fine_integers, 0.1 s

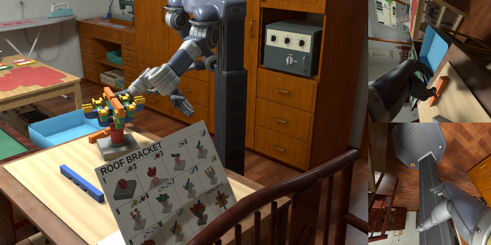R 85 -83 832, -42 90 -13, -31 -27 -91, 96, tips 15 -12 123, 21 106 124, 4 106 125, -13 107 122, -28 104 102. L 445 41 882, 51 26 -82, -44 90 0, 28, tips 14 -25 124, 24 -69 125, 6 -69 125, -10 -40 66, -21 -39 60. Base. Camera 625 1822 1606, -24 -88 -40, -96 28 -3
8458,-8257,83188,-17388,-243,6214,9600,1498,-1206,12306,2109,10566,12423,397,10634,12532,-1253,10670,12162,-2815,10438,10222,44500,4061,88242,-5717,24763,1860,2849,1435,-2523,12394,2365,-6866,12532,601,-6878,12520,-993,-3991,6631,-2148,-3866,5975,0,0,0

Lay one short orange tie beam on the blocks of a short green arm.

8495,-8239,83191,-17406,-239,6221,9600,1492,-1200,12307,2112,10562,12425,393,10631,12533,-1256,10666,12164,-2816,10434,10224,44538,4088,88218,-5722,24768,1850,2854,1452,-2573,12400,2362,-6870,12530,599,-6881,12517,-997,-3988,6624,-2124,-3861,5978,2265,-3904,1020
